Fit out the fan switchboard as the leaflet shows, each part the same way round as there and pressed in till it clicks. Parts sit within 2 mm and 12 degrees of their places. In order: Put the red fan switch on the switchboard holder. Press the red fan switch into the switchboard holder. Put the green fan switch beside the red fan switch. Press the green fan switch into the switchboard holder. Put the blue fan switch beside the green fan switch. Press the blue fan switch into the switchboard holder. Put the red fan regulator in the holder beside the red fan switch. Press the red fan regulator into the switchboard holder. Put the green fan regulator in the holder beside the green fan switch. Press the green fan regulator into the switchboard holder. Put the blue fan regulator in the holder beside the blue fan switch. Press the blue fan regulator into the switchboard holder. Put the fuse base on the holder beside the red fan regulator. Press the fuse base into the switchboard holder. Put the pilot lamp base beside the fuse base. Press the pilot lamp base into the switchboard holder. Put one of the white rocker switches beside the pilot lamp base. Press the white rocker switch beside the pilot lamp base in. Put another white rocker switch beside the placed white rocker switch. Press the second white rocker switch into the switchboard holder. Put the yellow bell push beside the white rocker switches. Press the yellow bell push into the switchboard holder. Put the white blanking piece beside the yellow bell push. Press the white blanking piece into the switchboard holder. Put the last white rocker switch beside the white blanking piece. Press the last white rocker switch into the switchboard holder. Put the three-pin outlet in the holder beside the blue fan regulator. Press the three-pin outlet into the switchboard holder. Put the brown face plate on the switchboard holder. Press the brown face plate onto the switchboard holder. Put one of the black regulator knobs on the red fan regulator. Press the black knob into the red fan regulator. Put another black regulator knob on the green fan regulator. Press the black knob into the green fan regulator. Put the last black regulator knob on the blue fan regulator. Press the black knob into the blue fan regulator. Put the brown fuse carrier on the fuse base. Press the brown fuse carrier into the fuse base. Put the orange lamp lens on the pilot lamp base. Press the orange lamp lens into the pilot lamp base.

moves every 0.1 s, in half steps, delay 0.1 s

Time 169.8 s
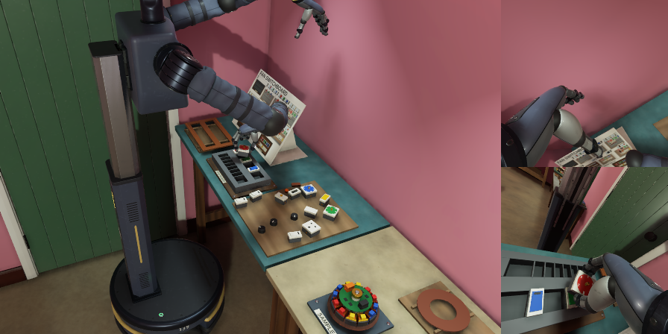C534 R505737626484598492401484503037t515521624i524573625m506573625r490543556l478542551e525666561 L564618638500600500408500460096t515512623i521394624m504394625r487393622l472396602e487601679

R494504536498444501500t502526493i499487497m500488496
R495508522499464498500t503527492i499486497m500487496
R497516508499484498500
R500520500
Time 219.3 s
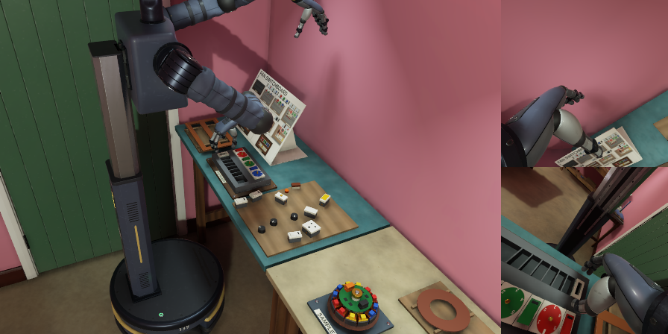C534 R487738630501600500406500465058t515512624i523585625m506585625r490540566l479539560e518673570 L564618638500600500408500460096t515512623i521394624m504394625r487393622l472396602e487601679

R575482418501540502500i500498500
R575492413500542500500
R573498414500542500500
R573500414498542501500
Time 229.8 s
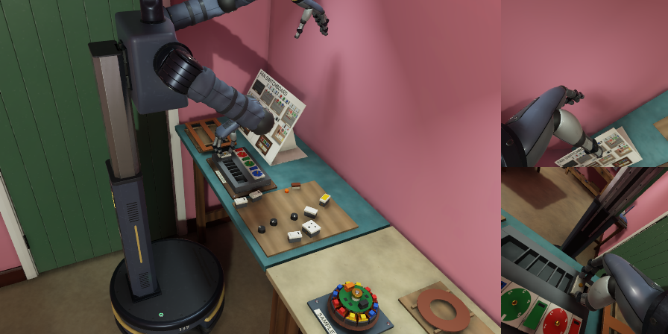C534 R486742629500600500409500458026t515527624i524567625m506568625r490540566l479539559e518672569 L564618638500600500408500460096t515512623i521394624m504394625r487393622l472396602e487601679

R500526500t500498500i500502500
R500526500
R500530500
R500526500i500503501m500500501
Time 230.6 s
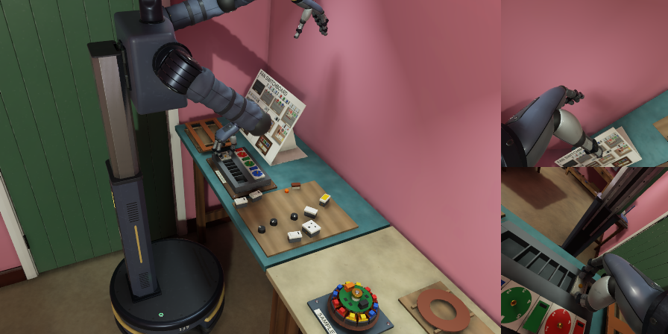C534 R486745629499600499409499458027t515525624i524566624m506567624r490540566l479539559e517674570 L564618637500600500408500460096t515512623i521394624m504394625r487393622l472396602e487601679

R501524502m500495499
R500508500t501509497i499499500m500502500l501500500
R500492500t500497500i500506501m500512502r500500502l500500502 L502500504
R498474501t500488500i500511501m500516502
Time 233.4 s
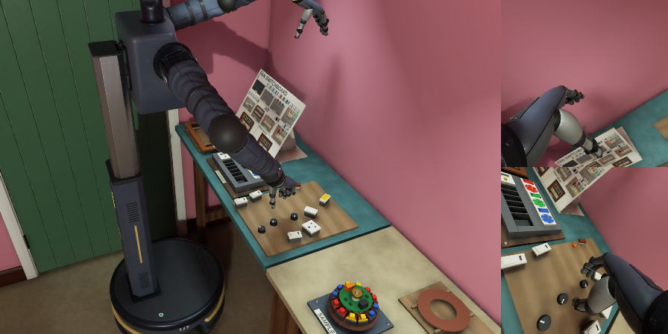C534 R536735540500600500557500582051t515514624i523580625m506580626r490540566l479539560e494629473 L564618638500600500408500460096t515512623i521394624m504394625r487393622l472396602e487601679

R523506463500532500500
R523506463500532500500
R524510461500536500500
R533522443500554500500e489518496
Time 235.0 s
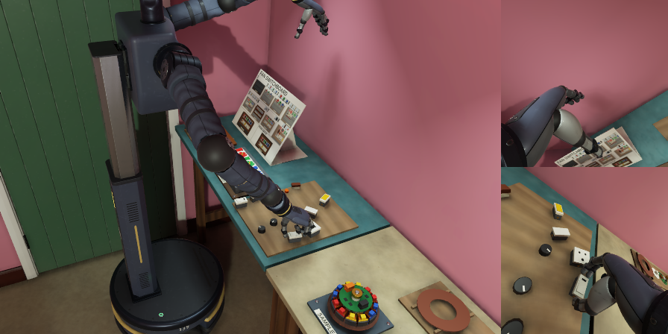C534 R550751516500600500597500523051t515514624i523580625m506580626r490540566l479539560e487644473 L564618637500600500408500460096t515512623i521394624m504394625r487393622l472396602e487601679

hold
hold
hold
hold
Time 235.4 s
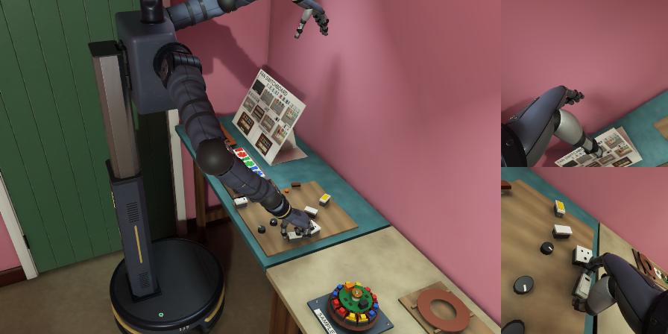C534 R550753516500600500597500523051t515514624i523580625m506580626r490540566l479539560e486646474 L564618637500600500408500460096t515512623i521394624m504394625r487393622l472396602e487601679

hold
R501500497
R501498497
hold
hold
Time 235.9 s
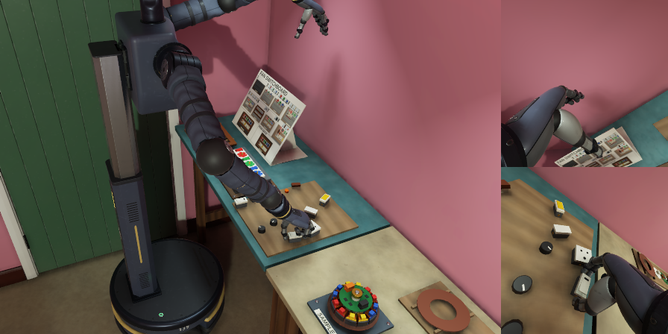C534 R550753516500600500597500523051t515514624i523580625m506580626r490540566l479539560e486646473 L564618637500600500408500460096t515512623i521394624m504394625r487393622l472396602e487601679

hold
Rt500505500i500495500m500495500
hold
Rt500505500i500495500m500495500
Rt500504500i500495500m500495500
Rt499500500i501500500m500499500
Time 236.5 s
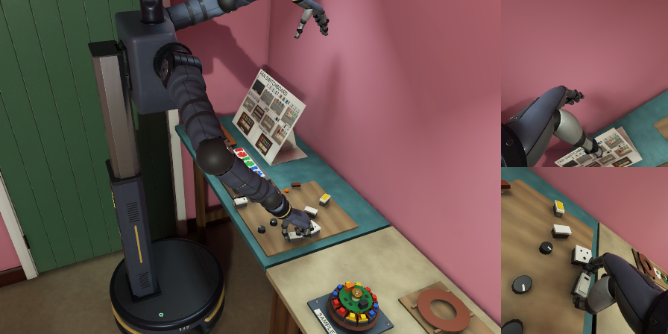C534 R550753516500600500597500523042t515518624i523575625m506575626r490540566l479539560e486645473 L564618637500600500408500460096t515512623i521394624m504394625r487393622l472396602e487601679

Rt501516497i500493499m500492498r500500498l500500498
Rt503533490i499486496m500485494r500500497
Rt504542484i498479494m499480492l501500497
Rm499480492r500500497e493504499
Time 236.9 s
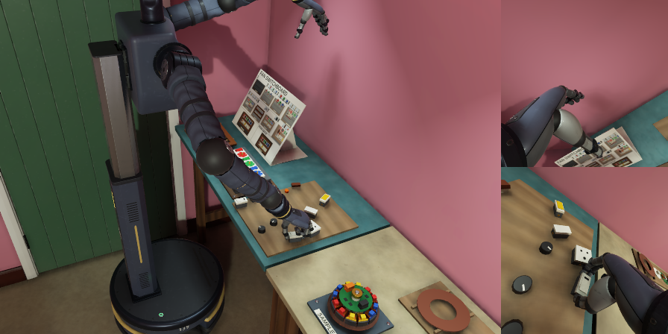C534 R550753516500600500597500523037t515521624i524573625m506573625r490540564l478539558e486645473 L564618637500600500408500460096t515512623i521394624m504394625r487393622l472396602e487601679

Rt504540484i497478494m499478492r500500497l501501497e479516498
Rt504538485i498479494m499479492r500500497e471524498
Rt503534488i498481495m499481493r500500497l500500498e467528500
Rt503530491i499484497m500484495r500500497l500500498e465530501
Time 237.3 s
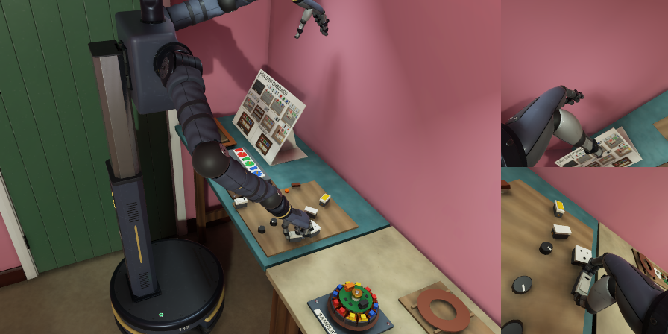C534 R550753516500600500597500523036t515522624i523573625m506573625r490540561l479540555e483648473 L564618637500600500408500460096t515512623i521394624m504394625r487393622l472396602e487601679

Rt502526493i498486497m500486496l500500498e464532503
Rt502522494i499487497m500487496r500501498l500501498e463534506
Rt502519496i499489498m500489497l500501498e460538509
Rt501517496i499490498e457542513
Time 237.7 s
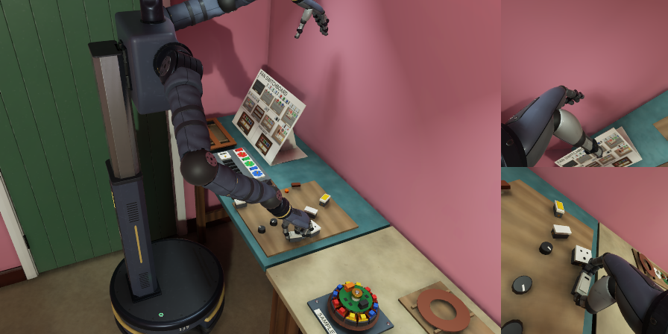C534 R550753516500600500597500523037t515521624i523573625m506573625r491540558l479540553e475655474 L564618637500600500408500460096t515512623i521394624m504394625r487393622l472396602e487601679

Rt501519496r499501499l500501499e456544515
R500500500t502522495i499489498m499489497e456548520
Rt502527493i499486497m499486496r499501499e455552527
Rt502528492m499486495r500502499e454554534
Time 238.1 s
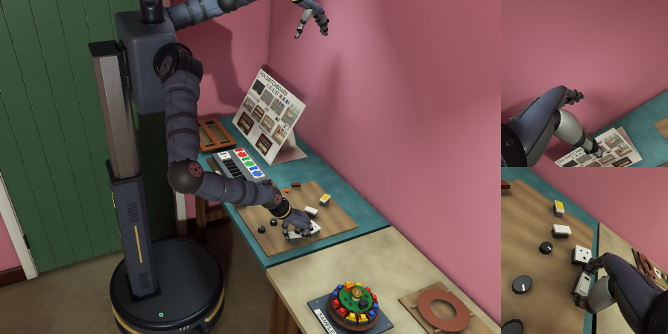C534 R550753516500600500597500523037t515521624i524573625m506573625r490541557l478542551e466664477 L564618637500600500408500460096t515512623i521394624m504394625r487393622l472396602e487601679

Re456556542
Re459558550
R500492500e466546542
R500478500t502526493m500487496e481520517
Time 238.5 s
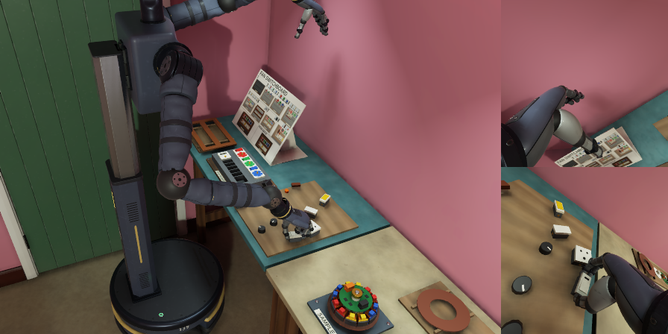C534 R550753516500600500597500523037t515521624i524572625m506572625r490543556l478542551e456676486 L564618637500600500408500460096t515512623i521394624m504394625r487393622l472396602e487601679

R500462500e491496495
R500448500e495482485
R492444512500488500500
R478452539502462499500t502524493i498488497m500488496
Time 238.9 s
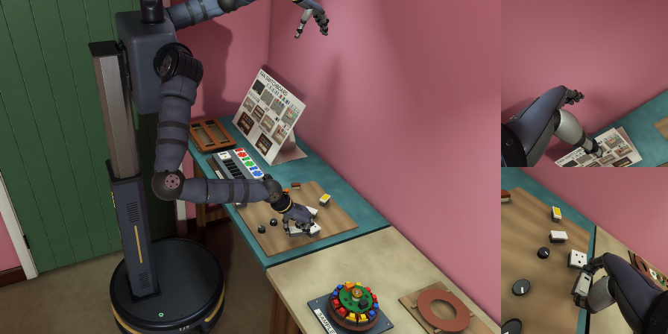C534 R550745516500600500597500523037t515521624i524572625m506572625r490543556l478542551e453677486 L564618637500600500408500460096t515512623i521394624m504394625r487393622l472396602e487601679

R463462563504440500500
R456470577506428499500t502524494
R453480585509424500500t502525493i499487497e566422457
R450490589508422503500t502526493m499487496e571448478
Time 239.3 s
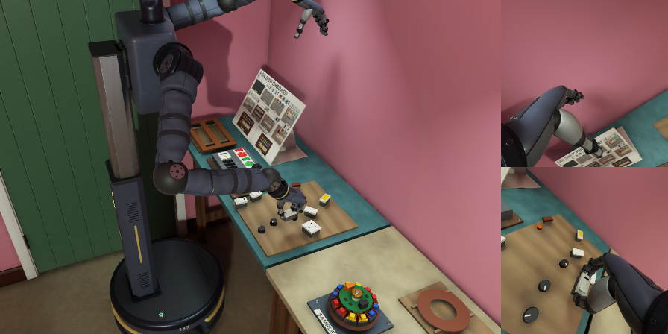C534 R543736528500600502581499559037t515521624i523572625m507572625r490543556l478542551e459662475 L564618637500600500408500460096t515512623i521394624m504394625r487393622l472396602e487601679

R450498589508422503500e565480499
R450500589508422503500e558512515
R450500589507422506500e553536529
R451498590507420506500
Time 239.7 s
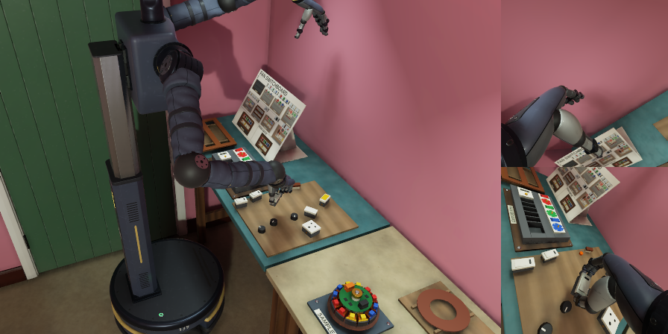C534 R532735547496600506536496593037t515521624i524572625m506572625r490543556l478542551e473657474 L564618637500600500408500460096t515512623i521394624m504394625r487393622l472396602e487601679

R451498590507420506500
R452500592505422506500
R452500592503422507500
R452498592502422508500
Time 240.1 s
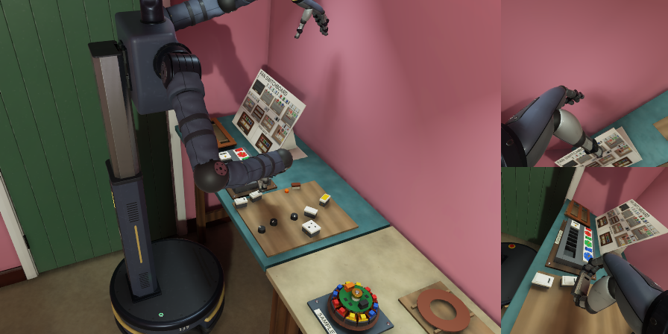C534 R521735566488599505478492597037t515521624i524572625m506572625r490543556l478542551e484669485 L564618637500600500408500460096t515512623i521394624m504394625r487393622l472396602e487601679

R452498592501422506500
R450500593501422506500
R450500593499422507500e564536627
R450498593496422506500
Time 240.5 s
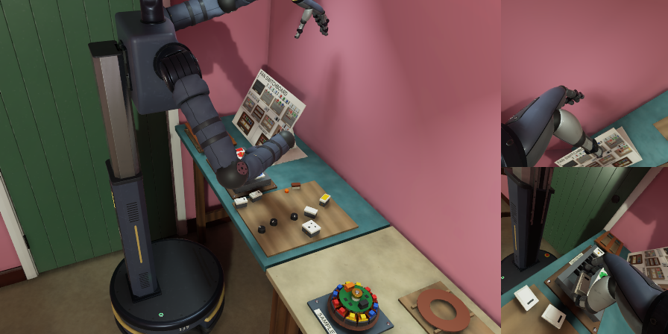C534 R510735586482598497428489568037t515521624i524572625m506572625r490543556l478542551e498682508 L564618637500600500408500460096t515512623i521394624m504394625r487393622l472396602e487601679

R450500593496422506500
R447502592496424506500e545500651
R447506592495424504500e551472655
R447512590495424502500e545452666
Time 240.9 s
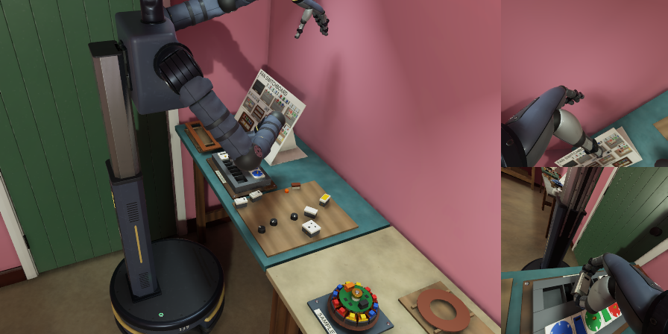C534 R499735605483597484402486516037t515521624i524572625m506572625r490543556l478542551e509685539 L564618638500600500408500460096t515512623i521394624m504394625r487393622l472396602e487601679

R452514579495432502500e523450657
R465514558496448502500e500462621
R479516536498468501500e489478577
R491522513e488494536
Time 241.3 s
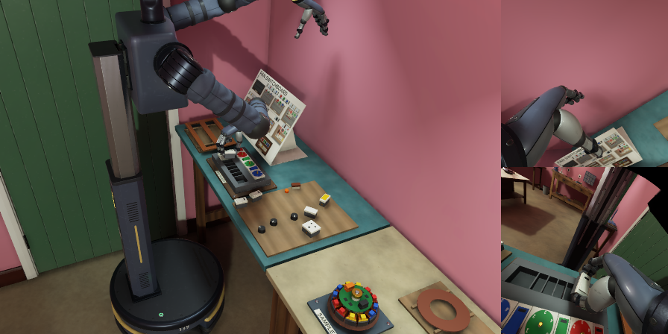C534 R490738622492596473407484468037t515521624i524572625m506572625r490543556l478542551e514676572 L564618638500600500408500460096t515512623i521394624m504394625r487393622l472396602e487601679

R498522501
hold
hold
R498500501
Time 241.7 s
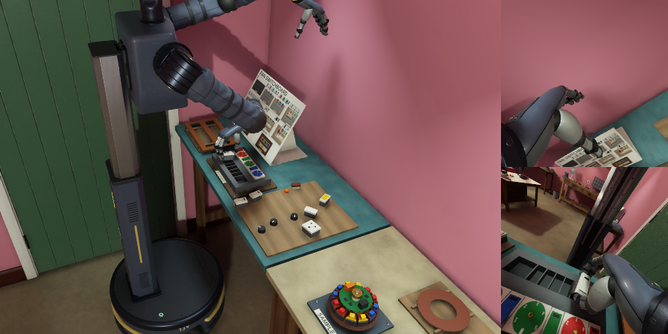C534 R489742624494596473409483463037t515521624i524572625m506572625r490543556l478542551e512675577 L564618637500600500408500460096t515512623i521394624m504394625r487393622l472396602e487601679

hold
R499500498500498500500
R499500498
R498506501
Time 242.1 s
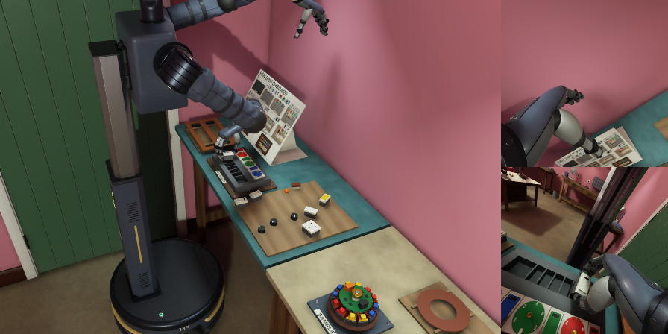C534 R489742624494596473409484462037t515521624i524572625m506572625r490543556l478542551e512675577 L564618638500600500408500460096t515512623i521394624m504394625r487393622l472396602e487601679

R498514501
R499514503
R501506506
R503500507
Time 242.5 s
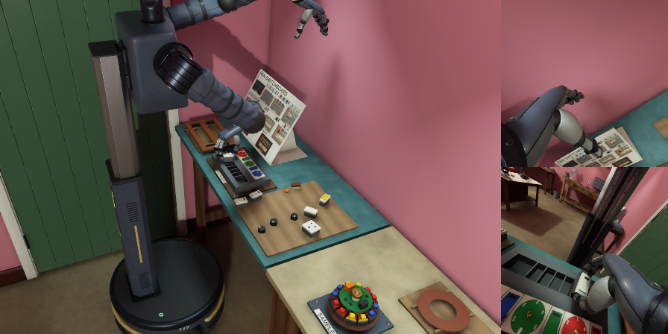C534 R488744624494596473409483462037t515521624i524572625m506572625r490543556l478542551e511676578 L564618638500600500408500460096t515512623i521394624m504394625r487393622l472396602e487601679

R503500507
R501504502513500499500
R499508494525498497500t502525493i498487497
R499510489531498497500
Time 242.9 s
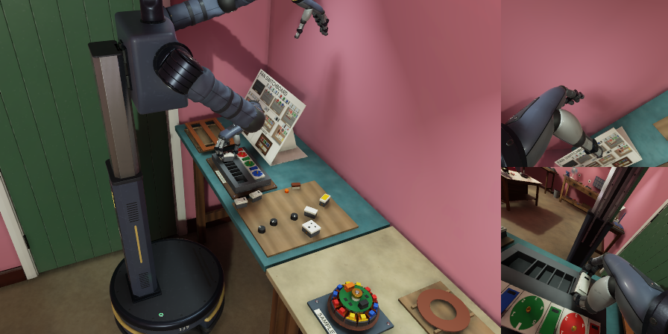C534 R489745625494597476409485462037t516521624i524573625m506573625r490543556l478542551e511676577 L564618638500600500408500460096t515512623i521394624m504394625r487393622l472396602e487601679

R499510487531498497500
R498508492523500496500
R499508494513500499500
R499504498506500499500
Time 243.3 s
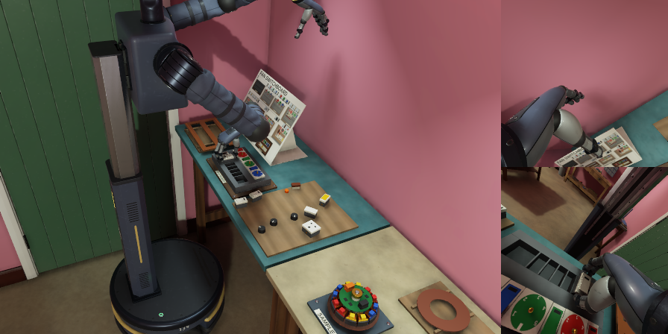C534 R489746623497600496409496458037t516521624i523573625m506572625r490543556l478542551e515677565 L564618637500600500408500460096t515512623i521394624m504394625r487393622l472396602e487601679

hold
Rt502526493i499486497m500487496
hold
Rt501521495i499489498m500489497
R499500498t500508499i499496499m500496499
Rt500499500i500501500m500501500
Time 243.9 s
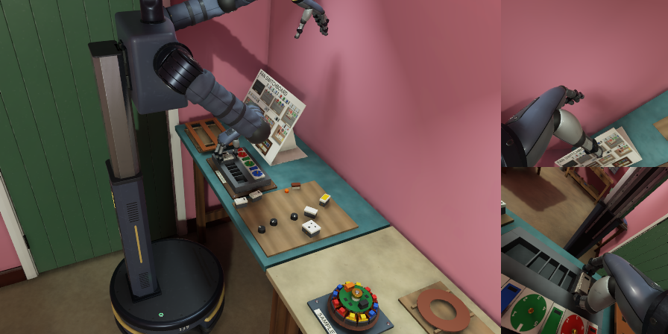C534 R489747623497600499409497458037t516521624i523573625m506572625r490543556l478542551e515678564 L564618637500600500408500460096t515512623i521394624m504394625r487393622l472396602e487601679

R500500500t500498500i500502500m500502500
R500498500t500498500i500503500m500503500
Rt500497500i500504500m500504500
Rt500495500i500505500m500505500r500500503l500500502
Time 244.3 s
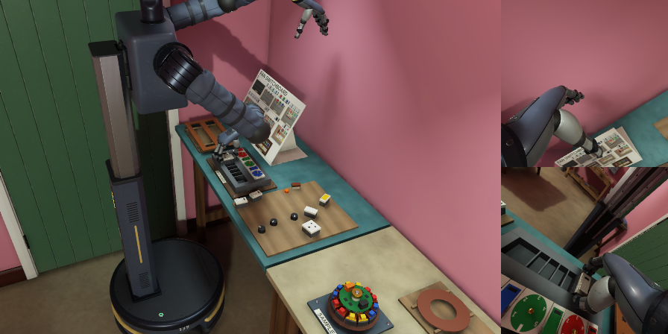C534 R489746623497600499409497458042t515518624i523575625m506575625r490543556l478542551e516678563 L564618638500600500408500460096t515512623i521394624m504394625r487393622l472396602e487601679

R500490500t500496500i500503500r500499504l501498505
R500480500t500498500r500498507l500499503
R499472498505500491500r500499504l501498505
R497470497509502481500r500500503l500499504
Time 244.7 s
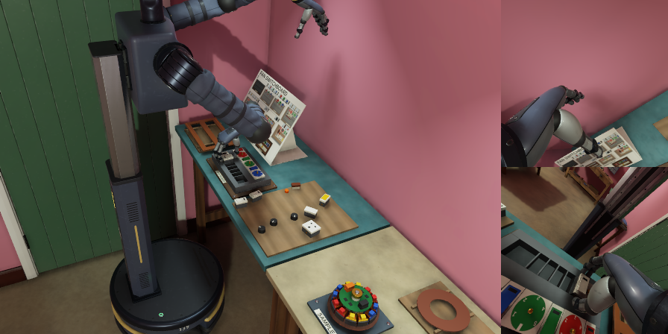C534 R489744623497600499409497458051t515514624i523579625m506580625r490542560l478540555e516677563 L564618638500600500408500460096t515512623i521394624m504394625r487393622l472396602e487601679

R497480497506502484500r500500502l501499503
R499492498502500495500r500500502l500500502
hold
Rr500499501l500500501
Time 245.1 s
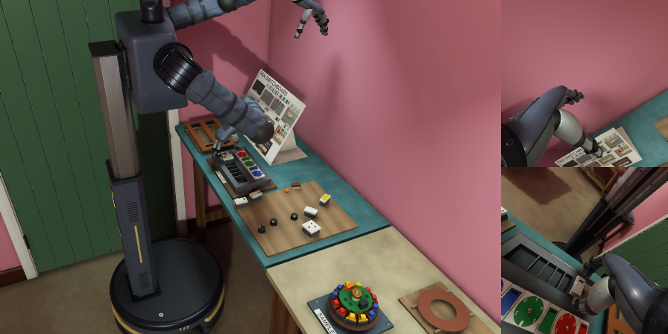C534 R489740623507600503409507459051t515514624i523579625m506580625r490541564l479539559e518675560 L564618637500600500408500460096t515512623i521394624m504394625r487393622l472396602e487601679

Rr500499501
hold
Rt500508500i500493500m500492500
Rt500512500i500488500m500488500r500500501
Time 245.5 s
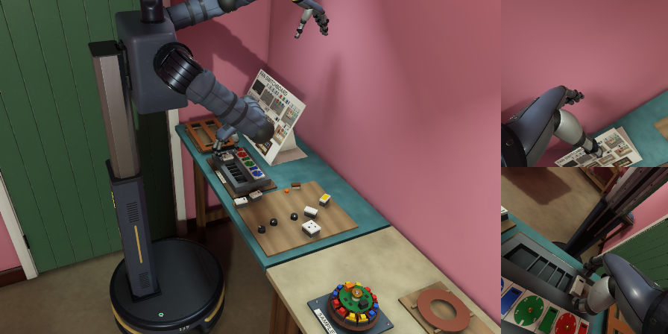C534 R489740623507600503409507459050t515514624i523579625m506579626r490540565l478539560e518675560 L564618638500600500408500460096t515512623i521394624m504394625r487393622l472396602e487601679

R500502500t500512500i500488500m500488500
Rt500511500i500489500m500492500
Rt500503500i500495500m500494500
Rt500503500i500496500m500496500
